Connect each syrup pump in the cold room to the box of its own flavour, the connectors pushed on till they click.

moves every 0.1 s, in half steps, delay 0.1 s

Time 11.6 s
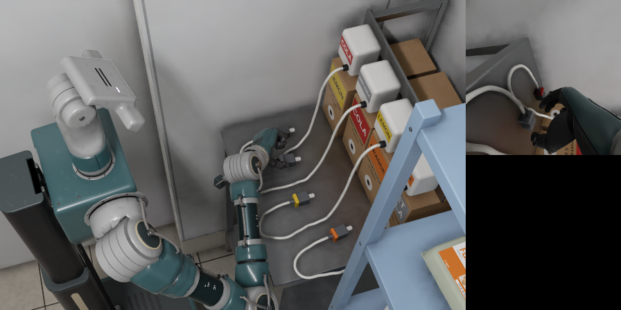C560 R531864459569571512482500598048t515516624i524578626m506579625r490540566l478539560e508845350

R531522503500498500500t500502500i500497500m500498500r500499500l501500500
R529526503500498500500t500509499i500495499m500496499r500500499l500500499
R516526502t499495501i501501500m500500501r500500501l500500501
R504522500i500501500l500500501
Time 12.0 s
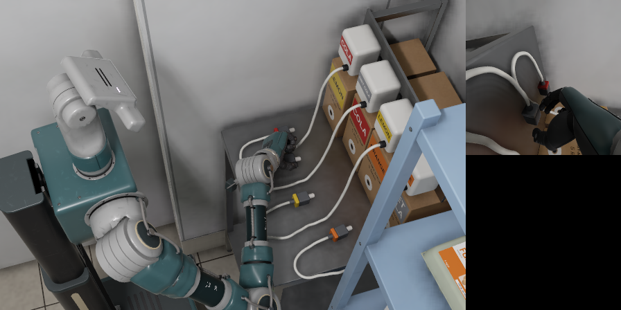C560 R538869459569571513481501598035t516524624i523573625m506574624r490540566l479539559e509844349

R490516498l500500501
R482508497t500498500
R478504496r500500499l500500499
R480502496
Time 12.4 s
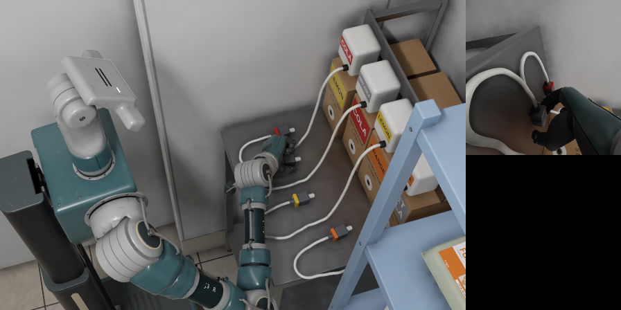C560 R536872459569571513481501598040t515519624i523574625m506575626r490540567l478539560e507845348

R486500499
hold
hold
hold
R496502500498498499500t500505500i501496500m500495500
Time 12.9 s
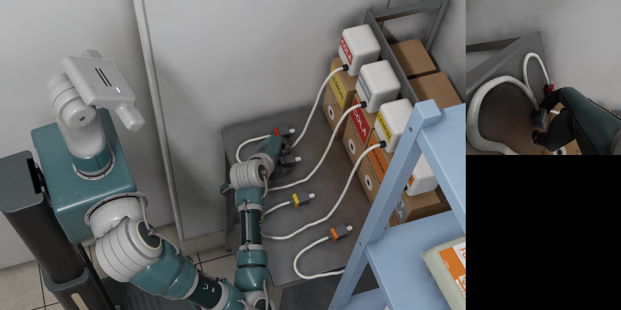C560 R534872458569571513481501598040t515519624i523574625m506575626r490540566l478539559e506846348

R493502502498496499500
Rt500505500i500496500m500495500
R496502500500498500500t500504500i500496500m500495500
Rt500504500i500496500m500494500
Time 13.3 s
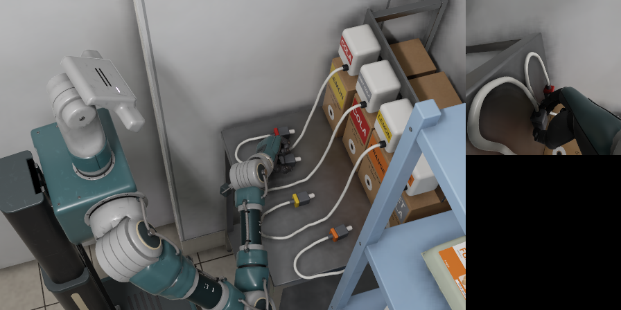C560 R534872459569571514479502598031t515524624i523570625m506569626r490540566l478539559e507846348

Rt500504500i501495500m500494500
Rt500499500i501495500m500499500
Rt500499500i501495500
Rt500505499i500498499m500496498
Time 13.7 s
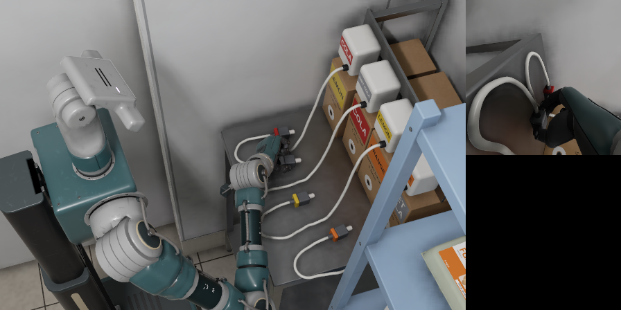C560 R534872459569571514479501598027t515524625i524566626m506566626r490540566l478539559e507846347

Rt501514497i499495498m500492497r500500498l501500499
Rt502521494i499492497m500489496r500500497l501500497
Rt502523493i499490497m500488496r500500497
Rt502526492i499489497m499487495r500500497l501500497
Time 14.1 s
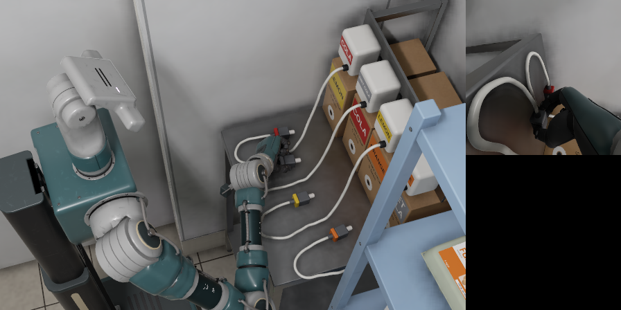C560 R534872459569571514479501598023t515527624i523566625m506565625r490540564l479539557e507846347

R498494499t503530489i499486496m499485494r500500497
R498482499498500499500t503531488m499484493l501501498
R500458494494500498500t503531488i498485495r500500497l500500498
R503440486489498496500i498485495m499483493l500500498
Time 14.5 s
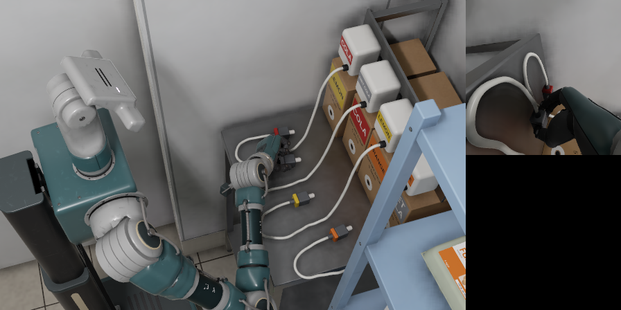C560 R534870458569571514479502598022t515528624i524565625m506565625r490540560l479540555e507845347

R507432471479498494500
R513434456471496491500r500501498l500501498
R519448441467496491500
R524464428465496491500
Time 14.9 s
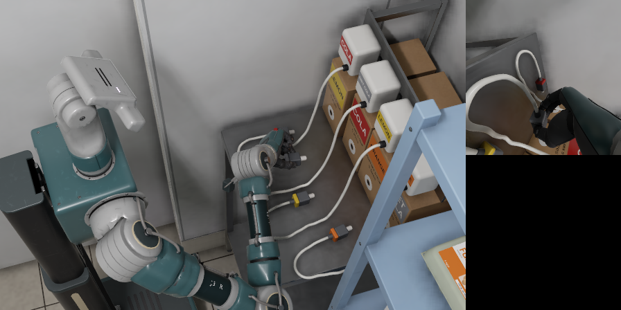C560 R536856450573569504477519595022t516528624i523565625m506564626r490540558l479540552e515837348

R527478420463496490500r500501499l500501499
R530486417463496490500
R530490417463496490500
R531492420463496490500r499501499
